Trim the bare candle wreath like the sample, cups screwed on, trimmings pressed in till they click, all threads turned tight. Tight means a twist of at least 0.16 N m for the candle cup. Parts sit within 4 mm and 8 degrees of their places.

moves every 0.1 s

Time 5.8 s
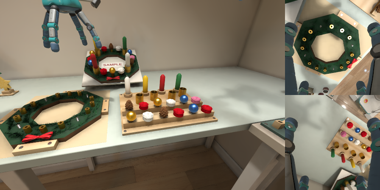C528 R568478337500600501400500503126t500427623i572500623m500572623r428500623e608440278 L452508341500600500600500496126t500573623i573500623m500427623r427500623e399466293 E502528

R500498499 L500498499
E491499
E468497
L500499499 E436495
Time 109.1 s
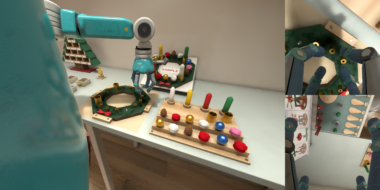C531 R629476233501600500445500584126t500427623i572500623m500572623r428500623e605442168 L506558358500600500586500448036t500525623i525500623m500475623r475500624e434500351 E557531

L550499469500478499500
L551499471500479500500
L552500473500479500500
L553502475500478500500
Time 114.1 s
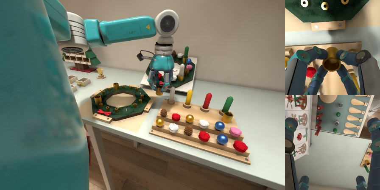C531 R629476233500600500445500584126t500427623i572500623m500572623r428500623e605442168 L518553356500600499462500592022t500517623i519500623m500481623r483500623e448507350 E557531

L462498539501462500500
L466499540501461501500
L472499536500461501500
L478499530500463500500
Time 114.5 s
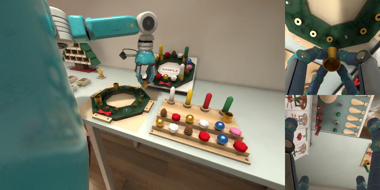C531 R630476233501600500445500584126t500427623i572500623m500572623r428500623e605442168 L505554373500600499417500555022t500517623i519500623m500481623r483500623e437504350 E557531

L485500523501469500500
L490500516501476500500
L495499508500486500500
hold
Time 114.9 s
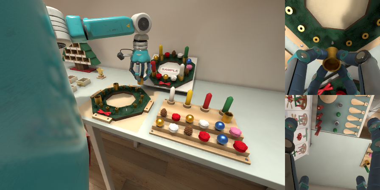C531 R629476233501600500445500584126t500427623i572500623m500572623r428500623e605442168 L501554379500600499404500528022t500517623i519500623m500481623r483500623e435504349 E557531

hold
hold
hold
L499510499
L499522500
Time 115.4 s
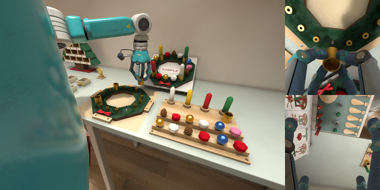C531 R630476233501600500445500584126t500427623i572500623m500572623r428500623e605442168 L501556379500600499404500528022t500517623i519500623m500481623r483500623e435505349 E557531

L499527500
L499525500
L499518499
L499509499
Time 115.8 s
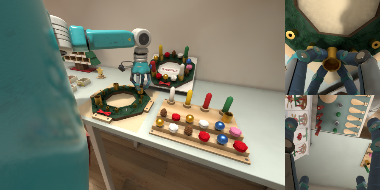C531 R629476233501600500445500584126t500427623i572500623m500572623r428500623e605442168 L501567379500600499404500528022t500517623i519500623m500481623r483500623e436509347 E557531

L499503499
hold
hold
Li487499494m500515493
L499498499500501500500t500490495i486499494m500516492r515499493
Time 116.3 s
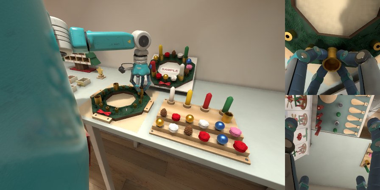C531 R629476233501600500445500584126t500427623i572500623m500572623r428500623e605442168 L501568379500600499404500528023t500517623i519500623m500481623r483500623e436510347 E557531

L499498499500508500500t500489495i485499493m500517492r516499492
L499498499500518500500t500488494m500518491
L499498499500531500500t500487493i483499491m500519490r518499490
L499498499500541500500e500495502
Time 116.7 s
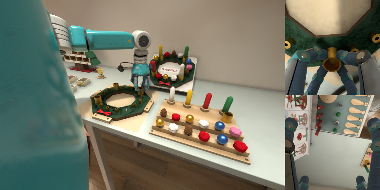C531 R629476233501600500445500584126t500427623i572500623m500572623r428500623e605442168 L501568379500600500415500553022t500517623i518500623m500482623r483500623e436508348 E557531

L499498499500546500500t500487494
L499498499500547500500
L499498499500547500500
L499498499500547500500
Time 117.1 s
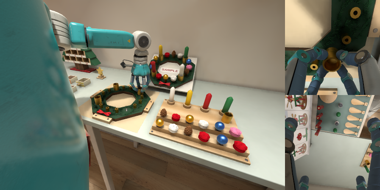C531 R629476233501600500445500584126t500427623i572500623m500572623r428500623e605442167 L501568379500600500469500595022t500517623i518500622m500482623r483500623e435505349 E557531

L499498499499547500500
L499498500499547500500
L499498500500547500500
L499498500500547500500t500489494i486499493m500516492r515499492
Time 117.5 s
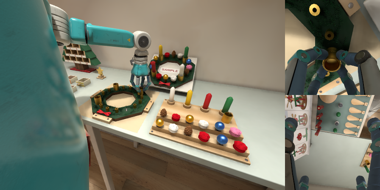C531 R629476233501600500445500584126t500427623i572500623m500572623r428500623e605442168 L501568379500600500539500592022t500517623i518500622m500482623r483500623e436502351 E557531

L499498500500547500500t500490496i488499495m500514494r514499494
L499498500500544500500t500489494i486499493m500516492r515499492
L499498500500527500500t500490495i487499494m500515493r514499493
L499498500500509500500t500491496i488499495m500514494r513499494
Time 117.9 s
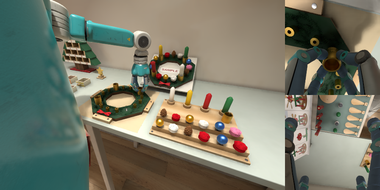C531 R630476233501600500445500584126t500427623i572500623m500572623r428500623e605442168 L501568379500600500583500556022t500517623i519500623m500481623r483500623e436499352 E557531

Li488499495r513499494
Li488499495r513499494
Lt500493497i491500496m500511495r510500496
L499498499500499499500t500498499i497500499m500504499r503500499
L499498499500496499500t500501500i501500500m500499500r499500500
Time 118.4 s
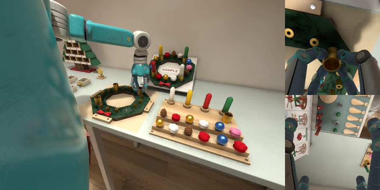C531 R629476233501600500445500584126t500427623i572500623m500572623r428500623e605442168 L501568379500600500583500556024t500518623i519500623m500481624r482500624e435499352 E557531

L499499499500489500500t500502500i502500500m500498500r498500500
L500499499500479501500t500503500i503500500m500497500r497500500e501507498
L500499499500465500500t500504500i504500500m500496500r496500500
L499499500500454500500m500497500
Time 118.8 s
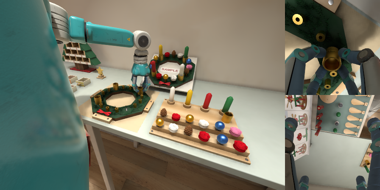C531 R630476233501600500445500584126t500427623i572500623m500572623r428500623e605442168 L501568379500600500554500584032t500522624i523500623m500477624r478500624e435501351 E557531

L499498500500450500500i501500500
L499499499501449500500
L500499499501449500500
L500499499500449500500
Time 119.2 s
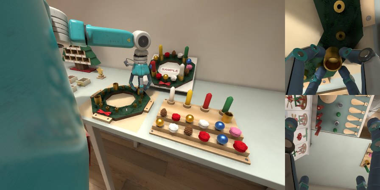C531 R629476233501600500445500584126t500427623i572500623m500572623r428500623e605442168 L501568379500600500481500598034t500523624i524500623m500476624r477500624e435503350 E557531

L500498500500448500500e502511495
L499499500500448500500
L499499499500449500500
L499499500501449501500
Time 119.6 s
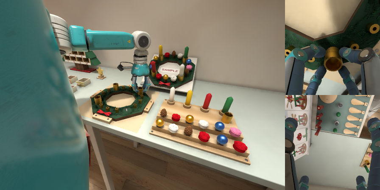C531 R629476233501600500445500584126t500427623i572500623m500572623r428500623e605443168 L501568379500600499417500556034t500523624i524500623m500476624r477500624e436508348 E557531

L500499500501449501500
L499499499500452500500
L499499499500470500500
hold
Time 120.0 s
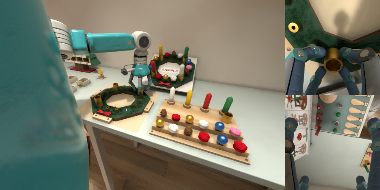C531 R629476233501600500445500584126t500427623i572500623m500572623r428500623e605443168 L501568379499600500400500504034t500523624i524500623m500476624r477500624e436512346 E557531

hold
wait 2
Lt500494500i496500500m500505500r506500500
L500498500500503500500i495500500m500506500
L500498500500506500500t500494499i495500500m500506499r507500499
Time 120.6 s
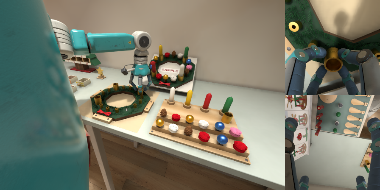C531 R629476233501600500445500584126t500427623i572500623m500572623r428500623e605443168 L501568379499600500400499505027t500520624i521500623m500479624r480500624e437511346 E557531

L500499499500510499500t500499499i495500500m500506499r502500499
L500499499500514499500i495500500m500501500
L499499499500520500500t500495498i496500498m500505498r507500497
L499499500500532500500t500489496i490500495m500511495r515500494
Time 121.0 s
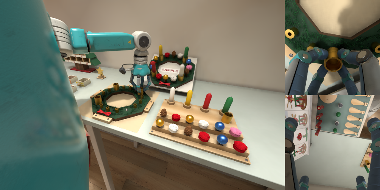C531 R630476233501600500445500584126t500427623i572500623m500572623r428500623e605443168 L501568379500600500404500527024t500519624i518500624m500482624r480500624e436510347 E557531

L499499500500543500500t500488495i488500493m500513493r517500492
L499498500500548500500i488500494m500513494r515500493
L499498500499549500500e500494503
L500498500499549500500
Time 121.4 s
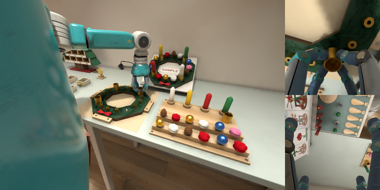C531 R629476233501600500445500584126t500427623i572500623m500572623r428500623e605443168 L501568379500600499443500582022t500518623i518500623m500482623r482500623e436507349 E557531

L500498499500549500500
L499498499500549499500
L499498499499549499500
L499498500499549500500
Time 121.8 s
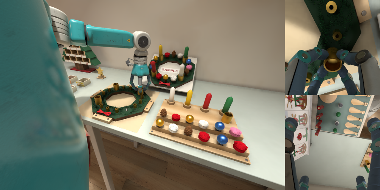C531 R630476233501600500445500584126t500427623i572500623m500572623r428500623e605442168 L501568379500600500513500599022t500518623i518500623m500482623r482500623e435503350 E557531

L500498500500550500500
L500498500500550500500
L499498500500546500500
L499498500500528500500
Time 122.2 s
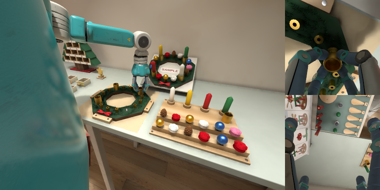C531 R630476233501600500445500584126t500427623i572500623m500572623r428500623e605442168 L501568379499600500576501565022t500518623i518500623m500482623r482500623e436500351 E557531

L499498500500510500500
hold
hold
L500498499500499500500t500493497i491500496m499510495r511500495
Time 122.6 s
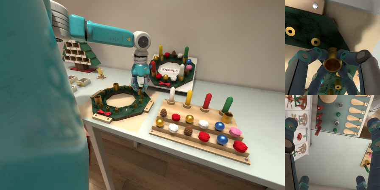C531 R629476233501600500445500584126t500427623i572500623m500572623r428500623e605442168 L501568379499600500581500558022t500518623i518500623m500482623r482500623e436499351 E557531

L500498499500496500500t500497499i497500499m500503499r504500499
L500498499500488500500t500501500i501500500m500499500r499500500
L499498499500479500500t500502500i502500500m500498500r498500500
L499499499500466500500t500503500i503500500m500497500r497500500e499508497
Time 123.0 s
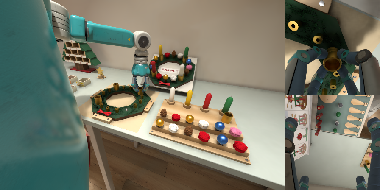C531 R630476233501600500445500584126t500427623i572500623m500572623r428500623e605442168 L501568379500600500570501572026t500520624i520500623m500480623r480500624e436500351 E557531

L499499499500456500500t500504500i504500500m500496500r496500500
L499499499501452500500
L499498500501451500500i502500500r497500500
L500499500500450500500
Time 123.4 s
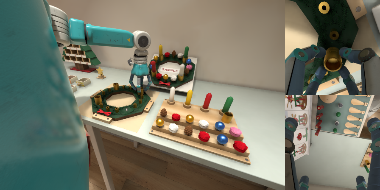C531 R630476233501600500445500584126t500427623i572500623m500572623r428500623e605442168 L501568379500600500507500600033t500523624i523500623m500477623r477500624e435503350 E557531

L500499499500450500500
L500499499500451500500
L499499500501451501500
L499499500501450501500e502512495
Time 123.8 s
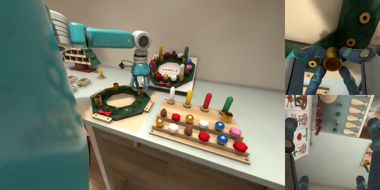C531 R629476233501600500445500584126t500427623i572500623m500572623r428500623e605442168 L501568379500600500437500578034t500524624i523500623m500476623r476500624e436506349 E557531

L499498499500450500500
L499499499500451500500
L499499500501454500500
L500499499501471500500
